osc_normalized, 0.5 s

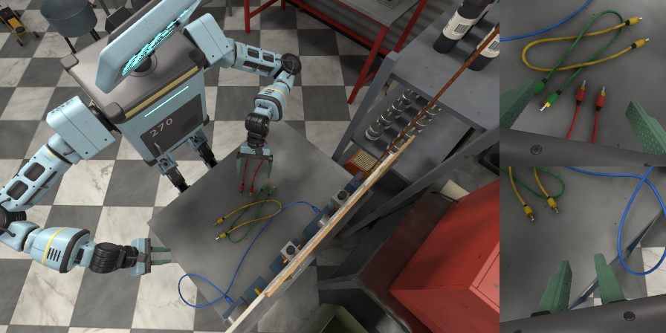R 404 -330 124, 37 54 -76, 82 -57 -1, 29. L 392 116 132, 37 -47 -80, -78 -63 1, 110. Base. Camera 717 -178 1096, -33 28 -90, 69 72 -3

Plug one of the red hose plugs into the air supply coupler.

[0.000, 0.000, 0.000, 0.000, 0.000, 0.000, 0.48, -0.010, 0.007, -0.378, 0.000, 0.000, 0.000, -0.27, 0.000, 0.000, 0.000]
